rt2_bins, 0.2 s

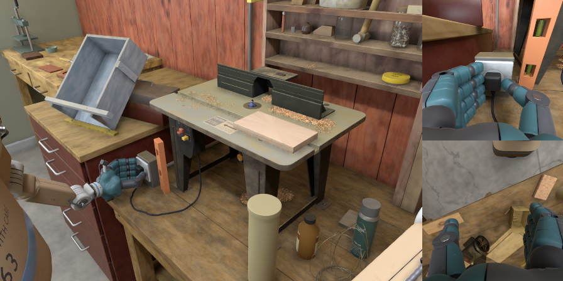R 664 -240 309, 0 0 -100, 0 100 0, 156, tips 0 -96 181, 43 93 184, 14 93 184, -14 93 184, -43 93 184. L 322 790 81, 85 51 -12, 51 -86 0, 39, tips 0 34 179, 43 -30 184, 14 -30 184, -14 -30 184, -43 -30 184. Camera 306 -434 869, 24 84 -48, 95 -30 -5

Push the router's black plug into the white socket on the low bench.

0 128 128 128 128 128 128 0 128 128 128 128 128 128 128 128 128 128 128 128 128 128 128 126 127 128 128 128 128 187 128 128 128 128 128 128 128 128 128 128 128 128 128 128 128
